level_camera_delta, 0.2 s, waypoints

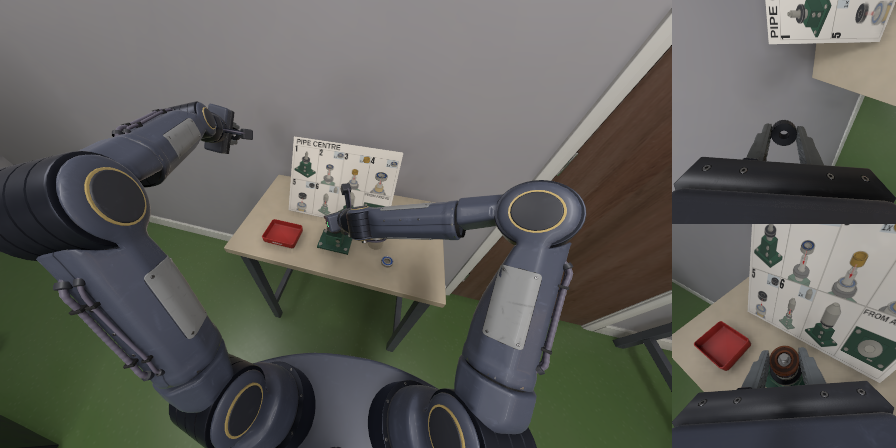R -1 546 518, -29 64 71, 93 0 37, 41. L -309 327 654, -5 53 84, -26 81 -53, 34. Base. Head 7 48. Camera 691, 0 75 66, 100 0 0

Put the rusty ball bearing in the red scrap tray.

R500486500500500500461 L500500500500500500488 B500500500
